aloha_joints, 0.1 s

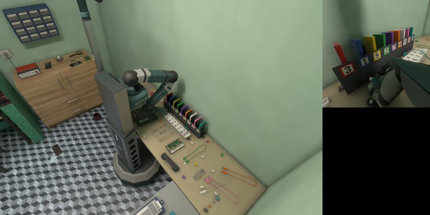R joints 19 98 130 -105 62, 344 -58 48, 66 34 -67, 44 -90 -2, 0, tips 17 35 106, 19 55 108, 7 45 63. Torso joints 806. Base. Camera -452 -838 1249, 48 49 -73, 73 -69 1
[0.329, 1.712, 2.264, -1.826, 1.090, 0.00, 0.017, 0.035, 0.106, 0.019, 0.055, 0.108, 0.007, 0.045, 0.063, 0.806, 0.000, 0.000, 0.000]

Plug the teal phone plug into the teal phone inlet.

[0.329, 1.584, 2.355, -1.664, 1.080, 0.00, 0.019, 0.048, 0.098, 0.023, 0.037, 0.097, 0.007, 0.045, 0.063, 0.806, 0.000, 0.000, 0.000]
